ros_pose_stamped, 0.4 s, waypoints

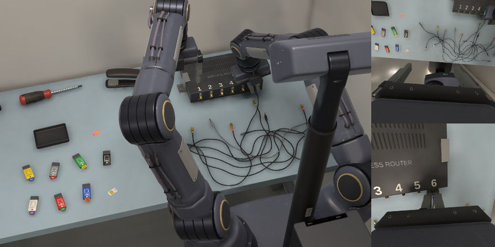R 604 -120 36, 10 -23 -97, 0 -97 23, 7. L 392 183 347, 0 0 -100, 0 -100 0, 110. Camera -687 410 1446, 64 -15 -75, -24 -97 -1
right_pose: {position: {x: 0.6039, y: -0.1204, z: 0.0359}, orientation: {x: 0.992, y: 0.008, z: 0.050, w: 0.115}}
right_gripper: {position: 0.0072}
left_pose: {position: {x: 0.3921, y: 0.1834, z: 0.3470}, orientation: {x: 1.000, y: 0.000, z: -0.001, w: 0.001}}
left_gripper: {position: 0.1100}

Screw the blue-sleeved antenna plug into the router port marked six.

right_pose: {position: {x: 0.6056, y: -0.1242, z: 0.0363}, orientation: {x: 0.998, y: 0.000, z: 0.053, w: -0.046}}
right_gripper: {position: 0.0002}
left_pose: {position: {x: 0.3923, y: 0.1831, z: 0.3471}, orientation: {x: 1.000, y: 0.000, z: 0.000, w: 0.000}}
